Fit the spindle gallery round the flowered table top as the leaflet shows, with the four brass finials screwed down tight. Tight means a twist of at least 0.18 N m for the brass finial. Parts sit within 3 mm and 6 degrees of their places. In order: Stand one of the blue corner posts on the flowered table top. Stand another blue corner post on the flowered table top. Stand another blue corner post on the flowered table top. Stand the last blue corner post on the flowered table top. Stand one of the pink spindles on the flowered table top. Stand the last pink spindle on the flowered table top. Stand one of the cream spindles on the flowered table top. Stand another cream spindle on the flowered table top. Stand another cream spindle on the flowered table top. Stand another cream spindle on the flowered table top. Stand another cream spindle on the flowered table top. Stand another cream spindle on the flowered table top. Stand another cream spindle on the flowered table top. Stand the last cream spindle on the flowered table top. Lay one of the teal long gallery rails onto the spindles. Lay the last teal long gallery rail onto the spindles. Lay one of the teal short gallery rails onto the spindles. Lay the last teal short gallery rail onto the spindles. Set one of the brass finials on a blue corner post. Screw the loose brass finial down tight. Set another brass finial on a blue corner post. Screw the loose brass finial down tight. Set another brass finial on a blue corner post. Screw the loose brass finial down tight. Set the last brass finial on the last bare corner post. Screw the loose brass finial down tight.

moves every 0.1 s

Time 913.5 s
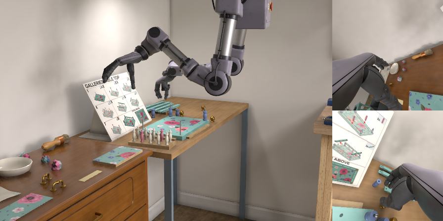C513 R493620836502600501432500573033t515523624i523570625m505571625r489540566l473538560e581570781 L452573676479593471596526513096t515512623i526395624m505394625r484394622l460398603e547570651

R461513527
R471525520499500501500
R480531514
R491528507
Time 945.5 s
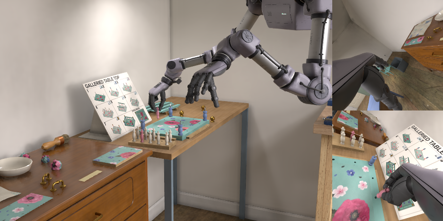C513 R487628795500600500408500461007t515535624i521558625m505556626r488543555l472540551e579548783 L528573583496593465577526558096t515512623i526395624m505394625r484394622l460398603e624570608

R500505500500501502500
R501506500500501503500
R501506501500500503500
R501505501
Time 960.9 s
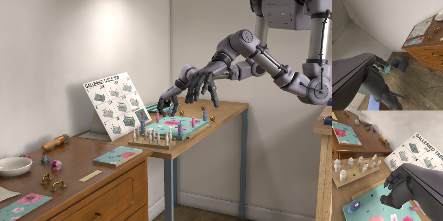C513 R498624748500600498400499495025t515527624i522567626m505566625r489540566l473538559e606567758 L528573583496593464577526558096t515512623i526395624m505394625r484394622l460398603e624570609

R453501465
R454501466501500500500
R454501467
R455501467
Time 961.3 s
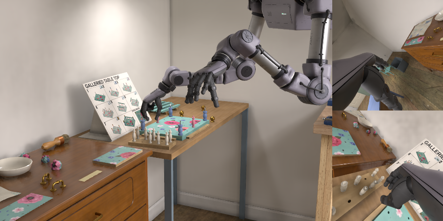C513 R479624734500600499400500495025t515527624i522567626m505566625r489540566l473538559e586569740 L528573583496593464577526558096t515512623i526395624m505394625r484394622l460398603e624570609

R455501466
R459502469
R464504473
R475507482501501500500
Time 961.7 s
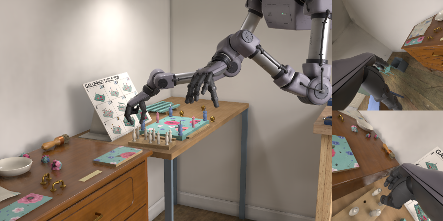C513 R463625722500600499400500495025t515527624i522567626m505566625r489540566l473538559e568563728 L528573583496593464577526558096t515512623i526395624m505394625r484394622l460398603e624570609

R488509491
R496508497
hold
hold
hold
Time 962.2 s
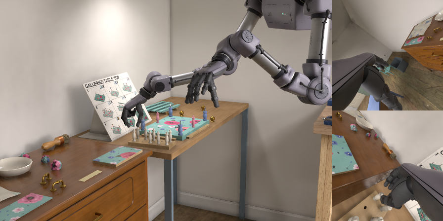C513 R461628720500600500400500495025t515527624i522567626m505566625r489540566l473538559e563561725 L528573583496593465577526558096t515512623i526395624m505394625r484394622l460398603e624570608

hold
hold
R500505500
R501511500
R501515500
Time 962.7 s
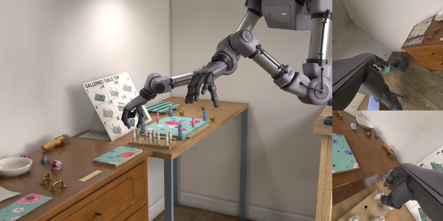C513 R461630720500600500400500495025t515527624i522567626m505566625r489540566l473538559e563561725 L528573583496593465577526558096t515512623i526395624m505394625r484394622l460398603e624570608

R500516500
R499514500
R499510500
hold
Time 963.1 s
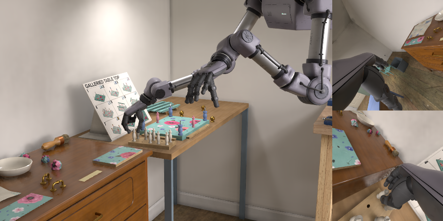C513 R461635720500600500400500495025t515527624i522567626m505566625r489540566l473538559e561559724 L528573583496593465577526558096t515512623i526395624m505394625r484394622l460398603e624570608

R501502500
hold
hold
R500500500500499500500t500502500i500496499m500498500
Rt500505500i499493499m500495500
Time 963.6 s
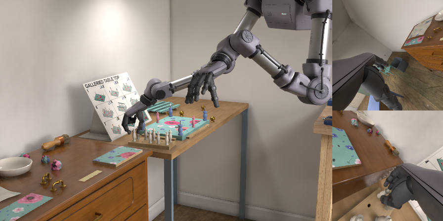C513 R461636720500600500400500495024t515527624i522566626m505566625r489540566l473538559e561559724 L528573583496593465577526558096t515512623i526395624m505394625r484394622l460398603e624570608

hold
Rt500504500i500496500m500495500
Rt500504500i500496500m500495500
Rt500504500i500496500m500495500
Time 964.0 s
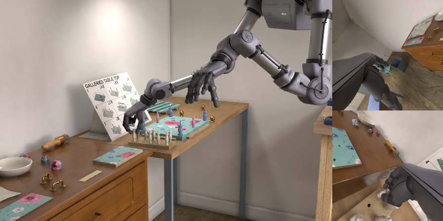C513 R461636720500600500400500495013t515532624i522560625m505561625r489540566l473538559e561559724 L528573583496593465577526558096t515512623i526395624m505394625r484394622l460398603e624570608

Rt500504500i500496500m500495500
Rt500502500i500499500m500499500
Rt500506498i500498499m500498499r500500499
Rt501511496i500496498m500497497r500500497l500500498
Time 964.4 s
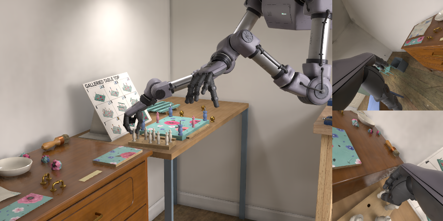C513 R461636720500600500400500495010t515533625i521558626m505558626r489540566l473538559e561559724 L528573583496593465577526558096t515512623i526395624m505394625r484394622l460398603e624570608

Rt501512496i500495498m500495497
Rr500500497l500500497
Ri500494498m500494498r500500497
Rl500500498
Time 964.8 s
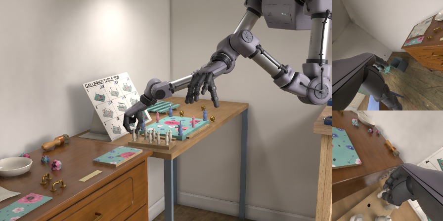C513 R461636720500600500400500495008t515535624i521557625m505558625r489540562l473538556e561559724 L528573583496593465577526558096t515512623i526395624m505394625r484394622l460398603e624570608

Rr500500497l500500498
hold
R500498500500501500500r500501497l500501498
R500490500
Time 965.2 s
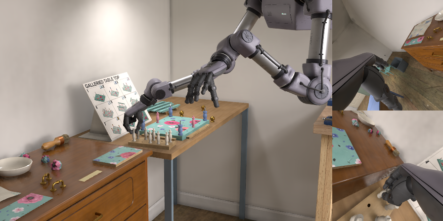C513 R461636720500600500400500495008t515535624i521557625m505558625r489540559l473538554e561559724 L528573583496593465577526558096t515512623i526395624m505394625r484394622l460398603e624570608

R500479500500501500500
R500466500500503500500r500501499l500501498
R500456502500505500500
R505454510500507500500
